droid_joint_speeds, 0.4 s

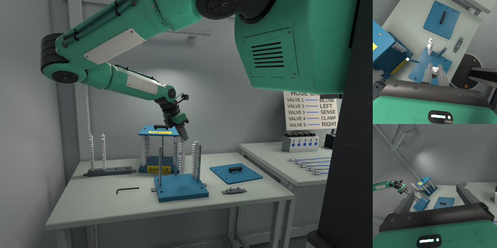R joints -32 20 54 123 -69 70 -44, 354 -469 441, 82 56 -16, 49 -81 -32, 110. L joints 59 47 -90 106 72 -48 -20, 519 120 241, 10 -47 -88, -98 -21 0, 13. Torso joints 894. Base. Camera -314 464 499, 90 -38 -22, -38 -92 3

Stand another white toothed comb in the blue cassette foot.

[0.00, 0.01, 0.00, 0.01, 0.00, 0.00, 0.01, 0.00, 0.01, -0.20, -0.12, 0.12, 0.06, -0.11, -0.36, 1.00, -0.004, 0.000, 0.000, 0.000]
